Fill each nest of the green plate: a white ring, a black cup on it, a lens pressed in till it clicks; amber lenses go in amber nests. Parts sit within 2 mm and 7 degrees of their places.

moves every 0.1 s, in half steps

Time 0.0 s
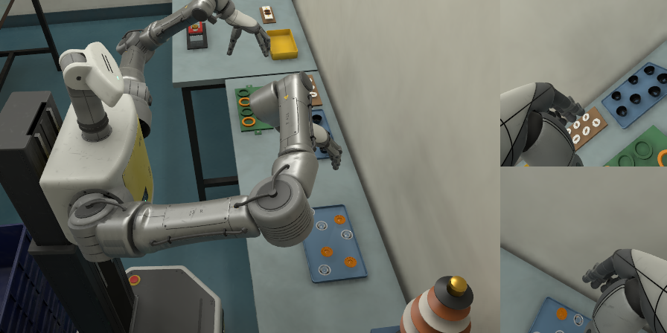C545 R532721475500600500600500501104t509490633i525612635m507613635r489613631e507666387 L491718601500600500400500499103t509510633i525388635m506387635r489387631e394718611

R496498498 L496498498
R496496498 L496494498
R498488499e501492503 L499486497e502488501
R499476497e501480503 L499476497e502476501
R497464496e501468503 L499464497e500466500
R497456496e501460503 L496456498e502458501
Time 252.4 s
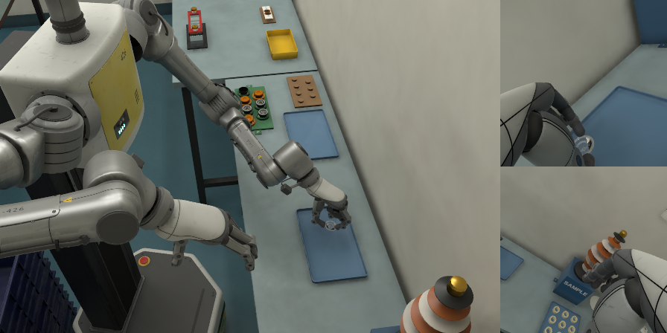C545 R478668366505600500600495501104t509490633i525612635m507613635r489613631e371610331 L547768455504597475406512531013t516471622i518429623m507453574r489455566e469729546

L500522504478508502500
L500520504488504501500
L498514504
L496510503
L497510501
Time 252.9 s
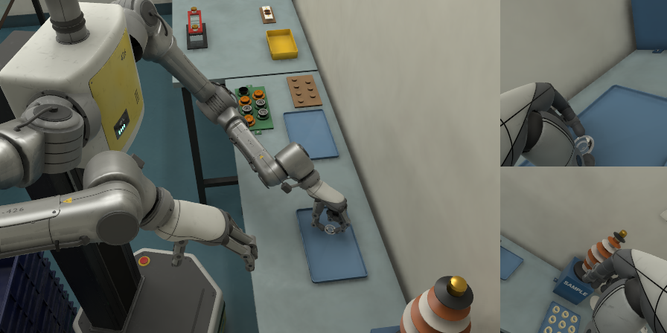C545 R478668366505600500600495501104t509490633i525612635m507613635r489613631e371610331 L547773455502595468406513532013t516471622i518429623m507453574r489455566e466730549

L499508502
L499506502
hold
hold
hold
Lt500499500i500502500
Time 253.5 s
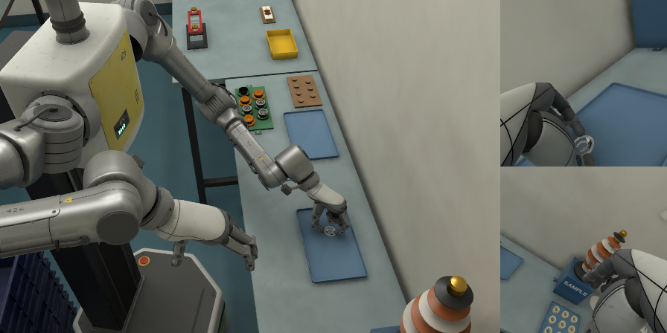C545 R478668366505600500600495501104t509490633i525612635m507613635r489613631e371610331 L547774455503595468406513532013t516471622i518429623m507453574r489455566e465730548

Lt500499500i500501500
Lt500501500i500499500
hold
Lt500502500i500498500
Lt500502500i500498500m500500501r500500501
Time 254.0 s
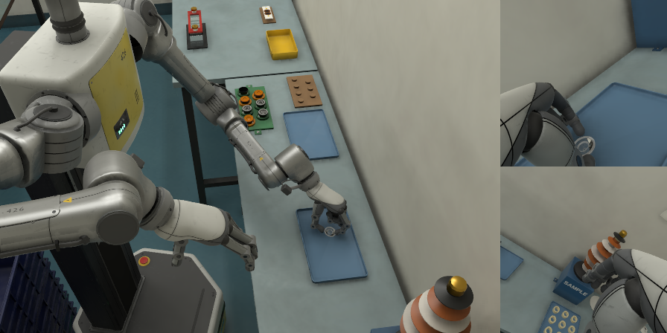C545 R478668366505600500600495501104t509490633i525612635m507613635r489613631e371610331 L547774455502595468406513532015t516472622i518427624m507453574r489455566e465730548

Lt499506500i499494500m500500503r500501503
Lt499507500i499493500m500500504r500501504
Lt499505500m500500504
Lm500500503r500500502
hold
Lr500500501
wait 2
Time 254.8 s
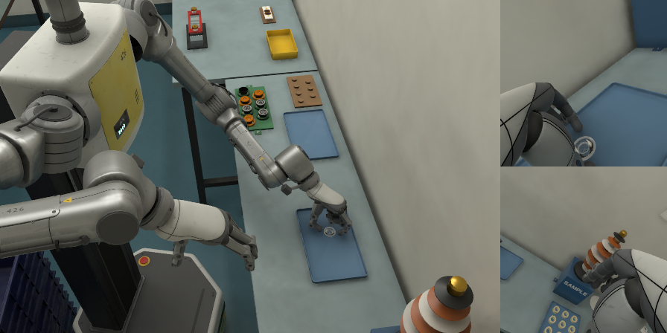C545 R478668366505600500600495501104t509490633i525612635m507613635r489613631e371610331 L547774455503595468406513532025t515478622i517420624m507453580r489456571e465730548

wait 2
L499494502
L499488502
L498486504
L498488504
L500488504507500499500
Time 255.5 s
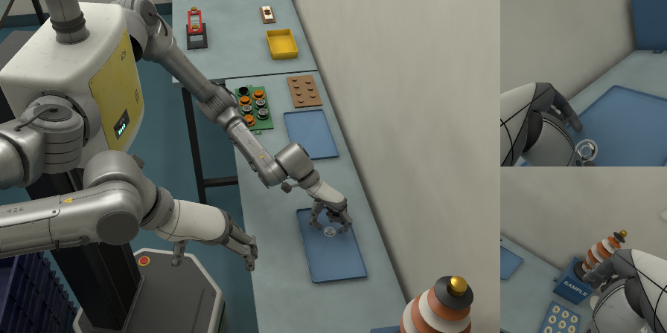C545 R478668366505600500600495501104t509490633i525612635m507613635r489613631e371610331 L547772456503595468406513532025t515478622i517420624m507453580r489456571e466730549

L502488501519502499500
L501488498529502497500
L499488497531502497500
L498490499529502497500e533482477
L500490500526500498500e532482479
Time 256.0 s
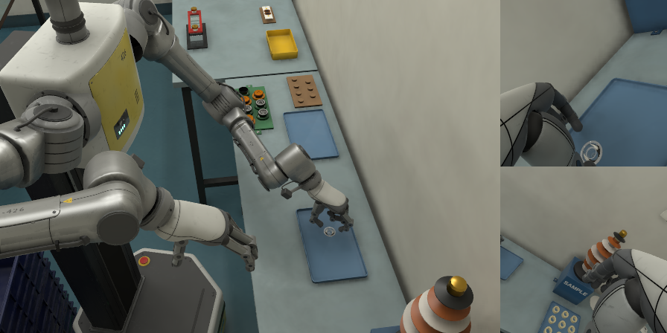C545 R478668366505600500600495501104t509490633i525612635m507613635r489613631e371610331 L547770456504599490407508536025t515478622i517420624m507453580r489456571e472727544

L499492502519500499500
hold
hold
hold
L497516501
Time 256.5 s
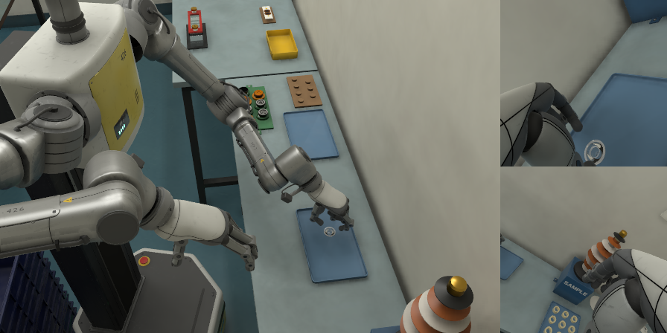C545 R478668366505600500600495501104t509490633i525612635m507613635r489613631e371610331 L547769456505600498407505536025t515478622i517420624m507453580r489456571e475725543

L496534500
L496534500
L498520504
L498508504
L498504504
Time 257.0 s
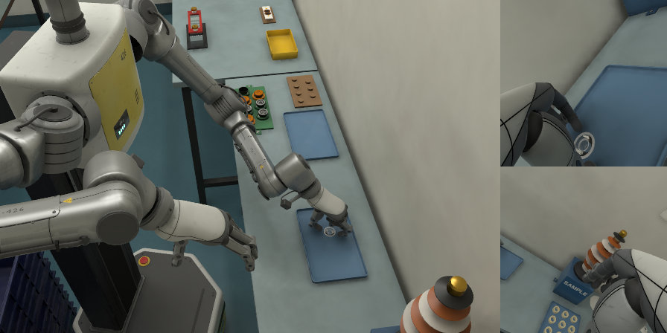C545 R478668366505600500600495501104t509490633i525612635m507613635r489613631e371610331 L547775456505600498407505536025t515478622i517420624m507453580r489456571e473727541

hold
hold
Lt500498500i500502500
Lt501495500i501505500
Li501505500
Lt501495500i501505500
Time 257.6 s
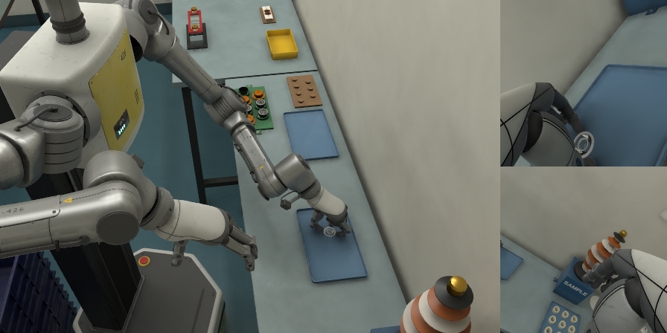C545 R478668366505600500600495501104t509490633i525612635m507613635r489613631e371610331 L547776456505600498407505536019t516474622i517424624m507453580r489456571e473727541

Lt501495500i501505500
Li500505500
Lt500499500i500501500
Lt500498499i500503498m500500498r500500498
L499496502m500500497r500500497
